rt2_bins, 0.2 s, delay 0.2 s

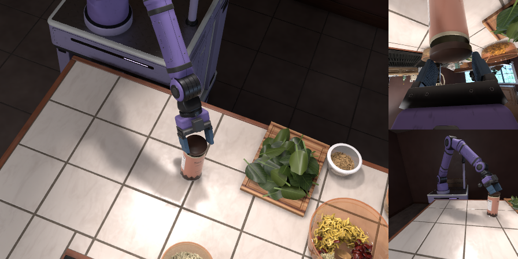R 735 487 187, 40 44 -81, -74 67 0, 73. Camera 1659 692 1622, -55 -13 -82, -36 93 9

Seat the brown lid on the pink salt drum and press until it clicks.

0 128 128 122 128 128 128 73
